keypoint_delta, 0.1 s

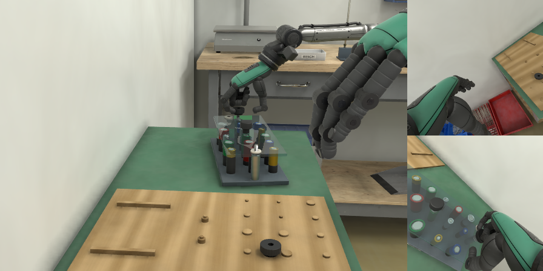R 107 324 1168, 0 100 1, -100 0 -7, 25, tips 16 21 106, 16 79 109, 7 43 74, -10 40 66, -22 39 60. L 166 134 404, 0 100 -1, 100 0 -2, 96, tips 15 12 123, 21 -106 124, 4 -106 125, -13 -107 122, -28 -104 102. Base. Camera 1227, 0 31 95, 100 -1 0

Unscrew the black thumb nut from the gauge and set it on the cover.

R491500497496501500506501501t500501500i501490498m500501499r500500500l500500500 L502499501499500499499500499 B500500500
